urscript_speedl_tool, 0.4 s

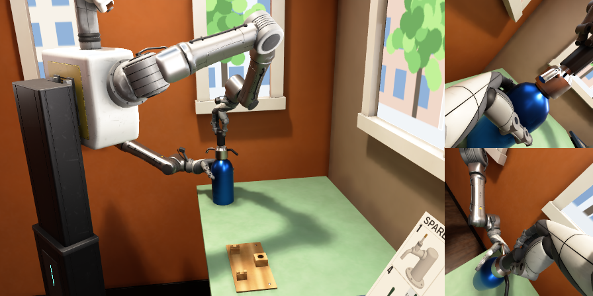R -22 487 1649, 0 100 0, -51 0 86, 27, tips 15 29 134, 25 72 135, 6 72 134, -11 46 60. L -20 670 1651, 63 17 -75, -77 0 -64, 89, tips 10 4 134, 25 -101 135, 6 -102 135, -11 -103 131. Base. Camera 1564, -1 32 95, 100 3 0

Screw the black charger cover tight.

speedl(in_tool([-0.001, 0.004, -0.001, 0.01, 0.01, 1.85]), a=5) # right
rq_move(225) # right
set_thumb([0.000, 0.000, 0.000]) # right
set_index([0.000, 0.000, 0.000]) # right
set_middle([0.000, 0.000, 0.000]) # right
set_ring([0.000, 0.000, 0.000]) # right
speedl(in_tool([0.000, 0.000, -0.001, 0.00, 0.00, 0.00]), a=5) # left
rq_move(73) # left
set_thumb([0.000, 0.000, 0.000]) # left
set_index([0.000, 0.000, 0.000]) # left
set_middle([0.000, 0.000, 0.000]) # left
set_ring([0.000, 0.000, 0.000]) # left
set_base([0.000, 0.000, 0.000])
